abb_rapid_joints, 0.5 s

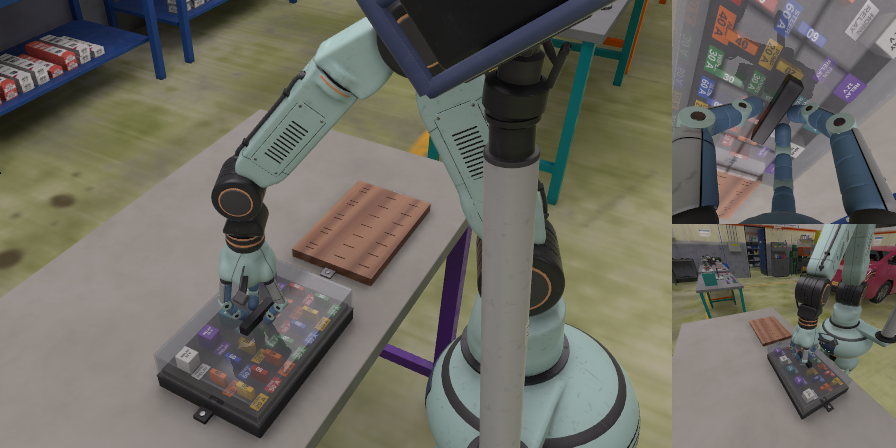R joints -22 14 122 -5 37 24, 362 148 93, 2 1 -100, 100 2 2, 24, tips 0 -32 145, 11 6 146, -13 6 146. Torso joints 289. Base. Camera -170 766 904, 40 -68 -62, -86 -51 0
MoveAbsJ [-21.9,13.5,122.2,-4.5,36.7,24.3], vmax, fine, tool0;
g_MoveTo 23.5;
Set_thumb [0.0,-32.2,145.2];
Set_index [10.8,6.3,145.7];
Set_middle [-13.2,6.3,145.6];
Set_torso [288.6];
Set_base [0.0,0.0,0.0];

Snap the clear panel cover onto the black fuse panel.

MoveAbsJ [-22.2,8.3,120.3,-4.0,43.8,23.8], vmax, fine, tool0;
g_MoveTo 69.9;
Set_thumb [0.0,-42.8,147.2];
Set_index [36.8,20.7,146.7];
Set_middle [-37.1,20.8,146.8];
Set_base [-0.2,0.1,0.0];
